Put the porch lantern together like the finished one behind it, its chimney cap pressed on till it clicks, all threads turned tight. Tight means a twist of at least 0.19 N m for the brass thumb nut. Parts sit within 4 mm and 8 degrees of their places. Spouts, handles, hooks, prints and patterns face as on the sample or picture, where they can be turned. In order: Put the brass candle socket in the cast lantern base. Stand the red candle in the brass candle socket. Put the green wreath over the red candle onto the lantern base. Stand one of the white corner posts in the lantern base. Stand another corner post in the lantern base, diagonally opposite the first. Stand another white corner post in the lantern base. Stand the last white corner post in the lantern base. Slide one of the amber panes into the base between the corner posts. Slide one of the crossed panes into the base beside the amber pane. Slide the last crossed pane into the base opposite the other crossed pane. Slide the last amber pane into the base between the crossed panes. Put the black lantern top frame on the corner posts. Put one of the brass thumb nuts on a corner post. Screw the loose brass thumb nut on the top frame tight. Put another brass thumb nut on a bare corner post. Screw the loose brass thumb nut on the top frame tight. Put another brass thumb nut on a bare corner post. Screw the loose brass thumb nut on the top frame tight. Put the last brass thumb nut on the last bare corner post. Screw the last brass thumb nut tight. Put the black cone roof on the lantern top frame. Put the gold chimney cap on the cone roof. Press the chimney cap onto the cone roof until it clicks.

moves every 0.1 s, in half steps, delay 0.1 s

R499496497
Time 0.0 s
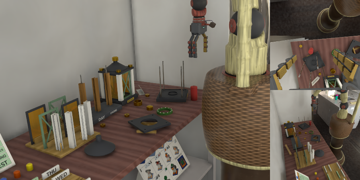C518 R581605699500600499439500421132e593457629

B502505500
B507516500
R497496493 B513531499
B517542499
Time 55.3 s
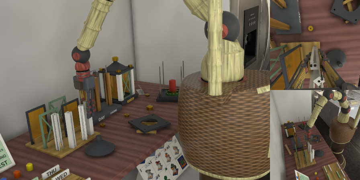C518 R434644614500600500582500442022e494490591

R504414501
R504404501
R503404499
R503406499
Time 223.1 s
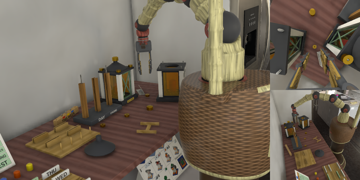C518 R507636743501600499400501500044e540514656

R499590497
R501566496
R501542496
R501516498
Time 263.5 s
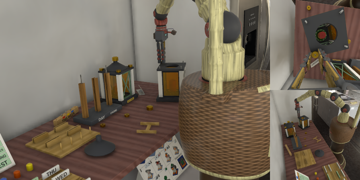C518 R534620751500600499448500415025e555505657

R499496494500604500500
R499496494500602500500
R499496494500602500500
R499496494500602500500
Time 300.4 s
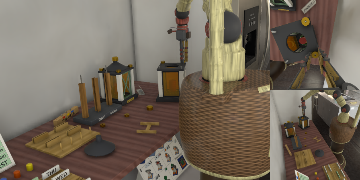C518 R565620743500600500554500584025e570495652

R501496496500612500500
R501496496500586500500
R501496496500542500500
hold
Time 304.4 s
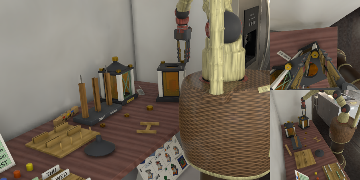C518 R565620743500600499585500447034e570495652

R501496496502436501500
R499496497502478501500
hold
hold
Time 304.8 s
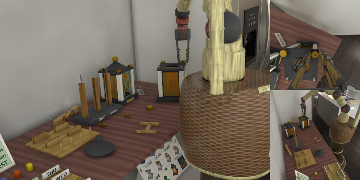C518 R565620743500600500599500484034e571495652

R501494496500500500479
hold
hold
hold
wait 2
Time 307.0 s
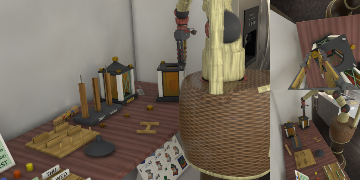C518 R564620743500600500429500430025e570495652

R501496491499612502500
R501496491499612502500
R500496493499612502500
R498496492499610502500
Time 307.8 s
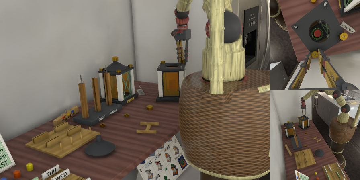C518 R565620743501600500437501578025e570495652

R497498493501612503500
R497496493499610502500
R496498495499610502500
R498498496500612500500
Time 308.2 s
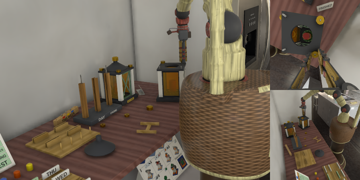C518 R565620743500600500515500599025e570495652

R498498496500612500500
R498498496502612501500
R498498496502604501500
R499498497500564500500
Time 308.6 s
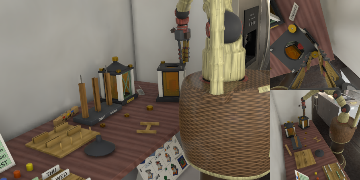C518 R565620743500600500583500555025e570495652

R499496497500522500500
hold
hold
R499496497502500501510
R499496497502500501509
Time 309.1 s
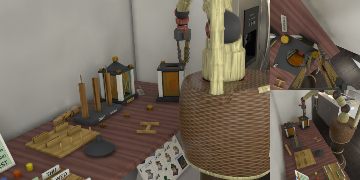C518 R565620743501600500596500529025e570495652

hold
hold
hold
hold
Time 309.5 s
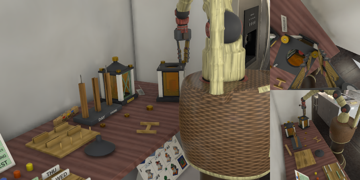C518 R565620743500600500596500529027e570495652

R501496496
hold
R501496496500476500500
R499496497500432500500
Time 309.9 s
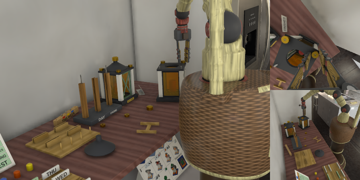C518 R565620743500600500596500529034e570495652

R499496497500400500500
R501496496500390500500
R502496497500388500500
R502496497500388500500
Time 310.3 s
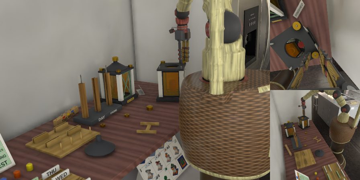C518 R565620743500600500559500581034e570495652

R501496496500390500500
R501496496500390500500
R501496496501388498500
R499496497501388498500
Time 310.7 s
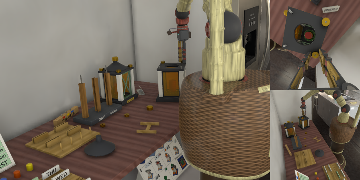C518 R565620743500600499480501598034e571495652

R499496497500390500500
R499494497500390500500
R502496497500390500500
R501496496500388500500
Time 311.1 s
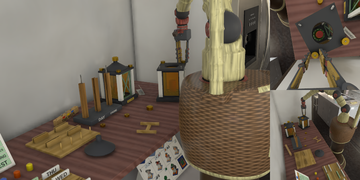C518 R565620743500600500414500551034e570495652

R501496496500388500500
R501496496500390500500
R501496496500390500500
R501496498500390500500
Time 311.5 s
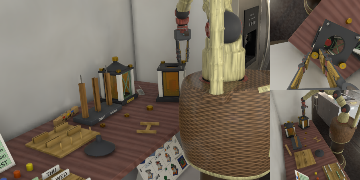C518 R565620743500600500404500471034e571495652

R501494498500388500500
R501496496500388500500
R499496494500390500500
R501496496503390499500
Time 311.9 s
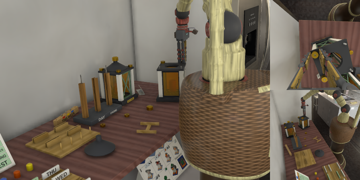C518 R565620743500600499458499409034e571495653

R501496496503388499500
R501496496500388500500
R499494497500390500500
R501496498500390500500
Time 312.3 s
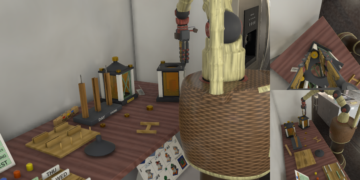C518 R565620743500600500539500408034e571495652

R501496496500390500500
R501496496500390500500
R501496496500414500500
R499496497502458501500
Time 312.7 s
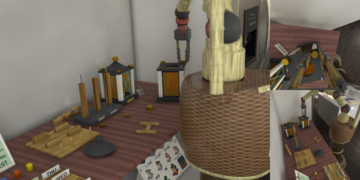C518 R565620743500600499594500466034e571495652

R499496497502488501500
hold
hold
R502494497500502500479
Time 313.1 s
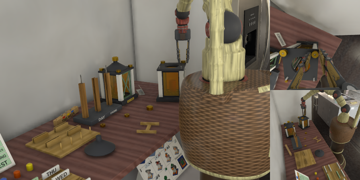C518 R565620743500600500599500484034e571495652

hold
hold
R499496497
hold
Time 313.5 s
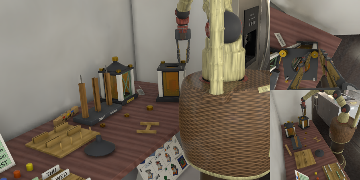C518 R565620743500600500599500484033e571495652

hold
hold
hold
hold
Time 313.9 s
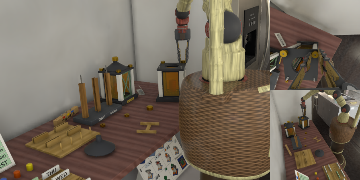C518 R565620743500600500599500484026e571495652

R502496494
R502496494501524498500
R502496494500568500500
R502496494500600500500
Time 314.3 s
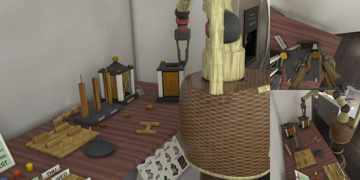C518 R565620743500600500596500471025e571495652

R502496494498612499500
R502496494500612500500
R502496494499612502500
R502496494499612502500
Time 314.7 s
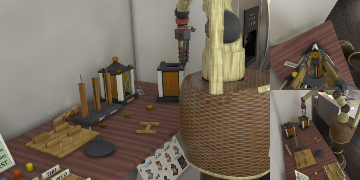C518 R565620743500600500544500410025e570495652

R503496492500614500500
R503496492500614500500
R500496493499612502500
R500496493499612502500
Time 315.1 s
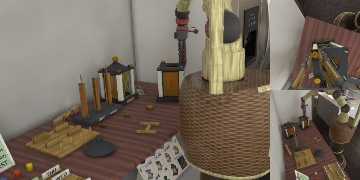C518 R565620743500600500463500407025e571495652

R500496493497612501500
R500496493497612501500
R500496493499612502500
R500496493499612502500
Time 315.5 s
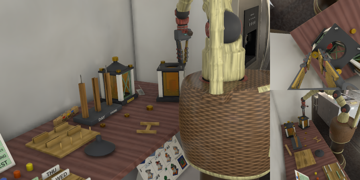C518 R565620743500600500407500464025e571495652

R500496493499614502500
R500496493499614502500
R499496494499612502500
R499496494499612502500
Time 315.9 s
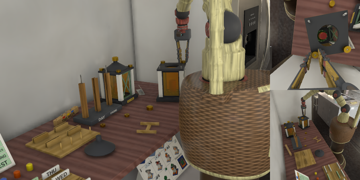C518 R565620743500600500411500546025e571495652

R499496494500612500500
R499496494500612500500
R499496494502612501500
R501496496502612501500
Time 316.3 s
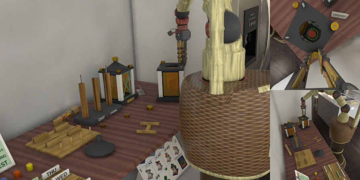C518 R565620743500600500474500596025e570495652

R501496496500612500500
R501496496500612500500
R501496496502612501500
R501496496502612501500
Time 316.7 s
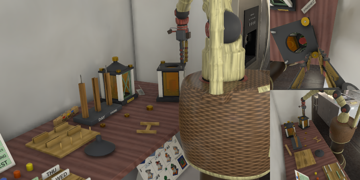C518 R565620743500600500554500584025e570495652

R501496496500610500500
R502496494500586500500
R502496494500542500500
hold
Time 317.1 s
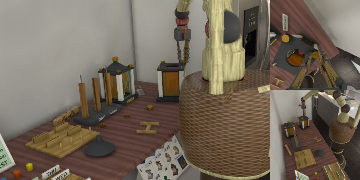C518 R565620743500600500595500530025e570495652

hold
R502496494500500500510
R502496494500500500509
hold
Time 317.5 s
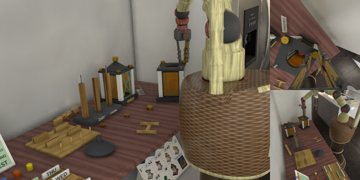C518 R565620743500600500596500528025e570495652

hold
hold
hold
R499496497500492500500
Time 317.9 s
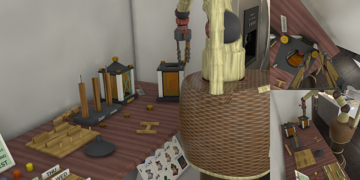C518 R565620743500600500596500528034e571495652

R498496499500454500500
R498496499500412500500
R501496498500394500500
R501496496500392500500
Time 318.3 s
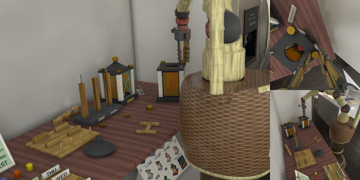C518 R565620743500600500575500566034e571495652

R501496496500392500500
R501496496500390500500
R501496496500390500500
R499496497500392500500
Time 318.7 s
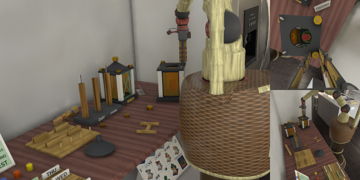C518 R565620743500600500503500600034e571495652

R499496497500392500500
R502496497500390500500
R502496497500390500500
R501496496502392501500
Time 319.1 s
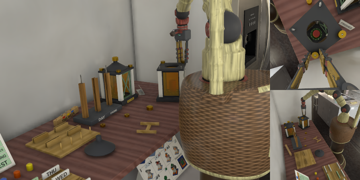C518 R565620743500600499429501570034e571496653

R501496496502392501500
R501496496501392498500
R499494497501390498500
R499494497500390500500
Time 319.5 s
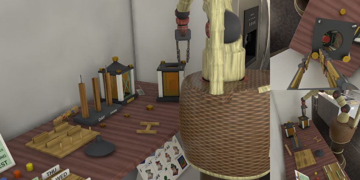C518 R565620743500600500400500497034e571495652

R499496497500392500500
R501496498500392500500
R501496496500390500500
R501496496500390500500
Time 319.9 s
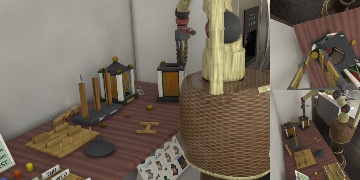C518 R565620743500600499434500425034e571496653

R501496496501392498500
R499496497503392499500
R499496497500390500500
R501496496500398500500
